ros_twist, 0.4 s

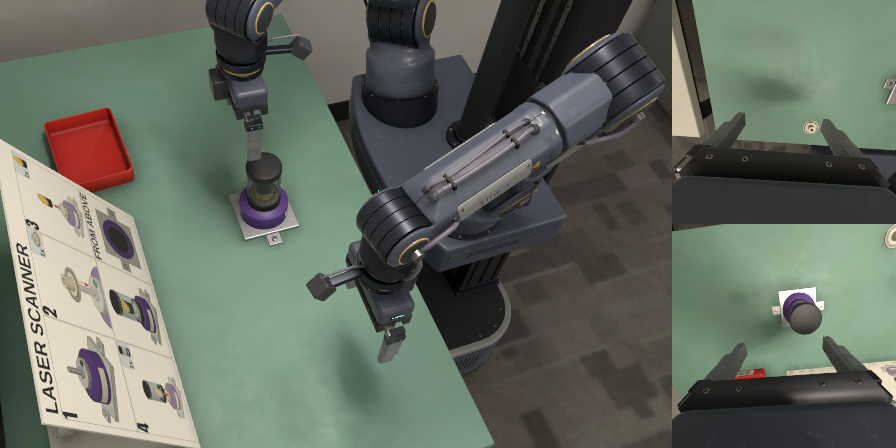R 443 32 191, 0 0 -100, 1 100 0, 110. L 365 384 144, 0 0 -100, 0 -100 0, 110. Base. Camera 639 760 1014, -27 -51 -82, -93 35 9

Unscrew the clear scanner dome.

right_twist: {linear: {x: -0.035, y: 0.069, z: -0.039}, angular: {x: -0.01, y: 0.00, z: -0.53}}
right_gripper: {position: 0.080}
left_twist: {linear: {x: 0.000, y: 0.000, z: 0.000}, angular: {x: 0.00, y: 0.00, z: 0.00}}
left_gripper: {position: 0.110}
cmd_vel: {linear: {x: 0.000, y: 0.000}, angular: {z: 0.000}}
